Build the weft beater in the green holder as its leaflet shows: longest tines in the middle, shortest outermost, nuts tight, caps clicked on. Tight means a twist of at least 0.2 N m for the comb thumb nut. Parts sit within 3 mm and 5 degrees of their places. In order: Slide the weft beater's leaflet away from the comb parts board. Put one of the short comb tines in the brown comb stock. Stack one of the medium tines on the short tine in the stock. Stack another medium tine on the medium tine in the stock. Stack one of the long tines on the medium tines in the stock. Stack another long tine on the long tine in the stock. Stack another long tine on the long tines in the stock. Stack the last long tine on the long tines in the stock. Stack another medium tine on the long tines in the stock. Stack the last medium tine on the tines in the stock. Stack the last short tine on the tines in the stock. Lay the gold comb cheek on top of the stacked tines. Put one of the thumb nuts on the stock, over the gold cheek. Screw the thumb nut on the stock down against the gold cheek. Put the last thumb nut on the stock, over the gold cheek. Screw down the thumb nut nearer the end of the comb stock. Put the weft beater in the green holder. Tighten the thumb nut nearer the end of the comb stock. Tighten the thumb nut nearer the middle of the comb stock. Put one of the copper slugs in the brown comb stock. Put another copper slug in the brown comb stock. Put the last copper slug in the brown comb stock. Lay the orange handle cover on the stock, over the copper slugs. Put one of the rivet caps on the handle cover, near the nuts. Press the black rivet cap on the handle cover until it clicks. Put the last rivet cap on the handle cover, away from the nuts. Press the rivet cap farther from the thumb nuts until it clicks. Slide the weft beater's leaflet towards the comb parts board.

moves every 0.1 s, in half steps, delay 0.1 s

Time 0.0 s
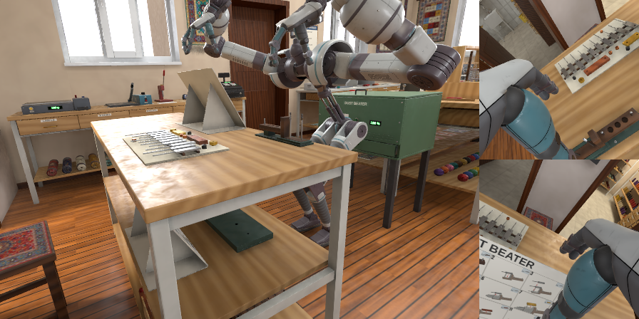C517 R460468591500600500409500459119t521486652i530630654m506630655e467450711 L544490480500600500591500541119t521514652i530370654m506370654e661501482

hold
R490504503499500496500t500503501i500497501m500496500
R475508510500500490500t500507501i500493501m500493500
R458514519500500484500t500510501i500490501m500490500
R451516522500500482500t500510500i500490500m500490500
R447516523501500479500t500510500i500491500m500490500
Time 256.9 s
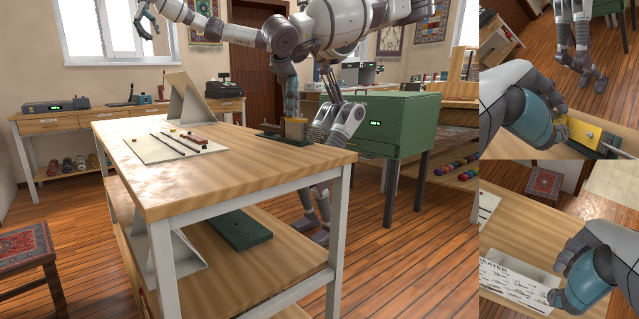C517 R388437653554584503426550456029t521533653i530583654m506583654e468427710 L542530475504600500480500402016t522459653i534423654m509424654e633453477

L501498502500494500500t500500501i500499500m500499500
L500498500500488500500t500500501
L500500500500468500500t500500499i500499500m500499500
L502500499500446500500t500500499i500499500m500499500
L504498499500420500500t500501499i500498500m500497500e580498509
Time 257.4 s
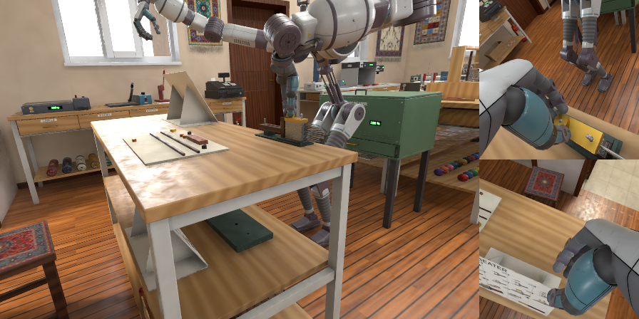C517 R388437653554584503426550456029t521533653i530583654m506583654e468427710 L541530475504600499492500400020t522462654i534421655m509422654e636454477

L504496499498404501500t500503500i500495500m500496500
L503496500500394503500t501504500i500496500m500498500
L504496502500392503500i500499500m500499500
L503496500500400503500t500502500m500499500
L503496500500408503500t499500500
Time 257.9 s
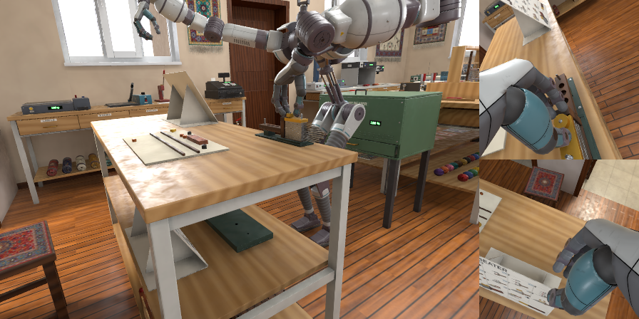C517 R388437653554584503426550456029t521533653i530583654m506583654e468427710 L542530475505600502568498427028t522466653i534417655m509419654e659455482

L501498502500416503500
L501498502498424504500
L501498502498430504500i499500500
L501500502500432503500e541508521
L500500503498434501500
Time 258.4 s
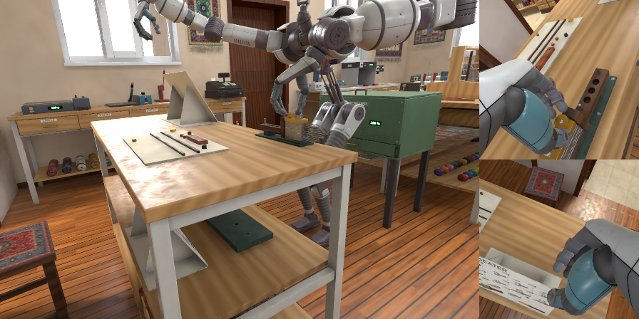C517 R388437653554584503426550456029t521533653i530583654m506583654e468427710 L542529475502600504599499484028t521466653i534418655m509418654e677457488

L500500503498436501500
L500498503498434501500
L503500503497432500500
L500500503497430500500
L498500501497428500500
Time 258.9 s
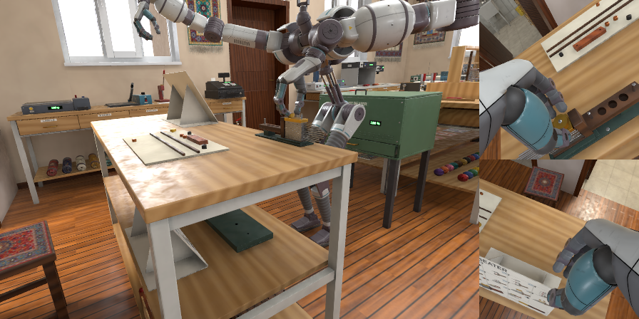C517 R388437653554584503426550456029t521533653i530583654m506583654e468427710 L543529476499600504588499548028t521466653i533417655m509418654e680457490

L498502501499420498500
L498502501499410498500
L497502500497402497500e406494461
L496502501497396497500e383488459
L496502501497392497500
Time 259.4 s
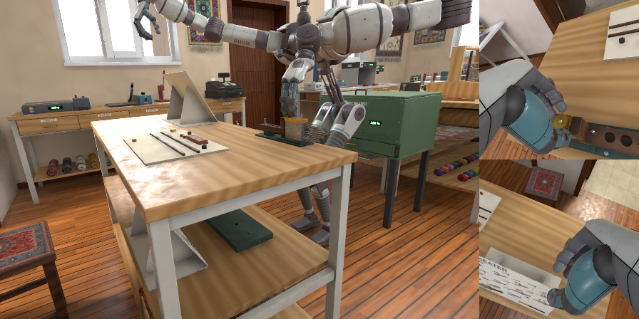C517 R388437653554584503426550456029t521533653i530583654m506583654e468427710 L543529476496600503532499595028t521466653i533417655m509418654e667457484

L498502501496392495500e365486469
L498504501498392494500
L496500498498392494500
L498502501501404494500e400496492
L498500501501420494500
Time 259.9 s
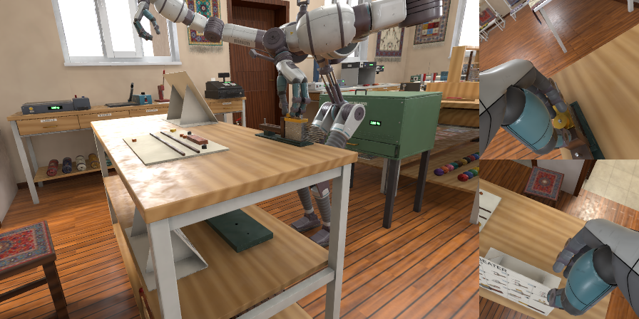C517 R388437653554584503426550456029t521533653i530583654m506583654e468427710 L542530476495600498441499581028t521466653i533417655m509418654e637455477

L500500500499450496500
L500500500500478497500
hold
hold
Lt500499500
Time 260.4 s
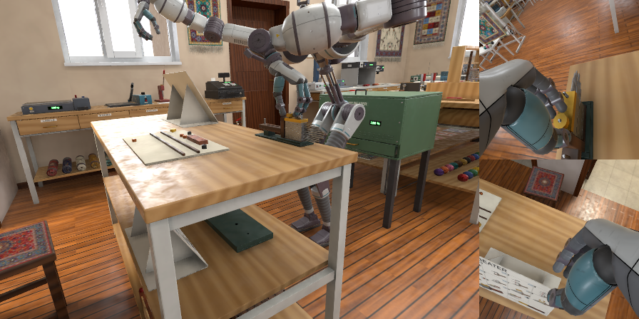C517 R388437653554584503426550456029t521533653i530583654m506583654e468427710 L542530476498600497414500552028t521466653i533417655m509418654e628454477

L500502500t500495500i500504500m500504500
L500502500502502499500t500494500i500505500
Lt500495500i500505500m500504500
L500500500500504500500t500500499i500505500m500504500
L500500500500508500500t501487496i499505498m500505498
